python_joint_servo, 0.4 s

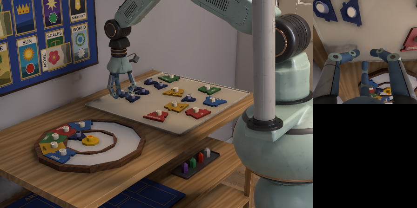R joints 1 57 69 0 48 -149, 622 -12 67, 0 0 -100, -85 53 0, 30, tips 0 -23 146, 20 12 147, -20 11 146. Torso joints 310. Base. Camera -551 1220 707, 58 -72 -37, -78 -63 -1
arm.servo_j([0.018, 0.997, 1.210, 0.001, 0.841, -2.599])
arm.gripper.move(0.030)
arm.move_thumb(0.000, -0.023, 0.146)
arm.move_index(0.020, 0.012, 0.147)
arm.move_middle(-0.020, 0.011, 0.146)
torso.move(0.310)
base.move(0.000, 0.000, 0.000)

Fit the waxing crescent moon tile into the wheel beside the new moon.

arm.servo_j([0.181, 1.112, 0.963, 0.014, 0.975, -2.678])
arm.move_middle(-0.019, 0.011, 0.146)
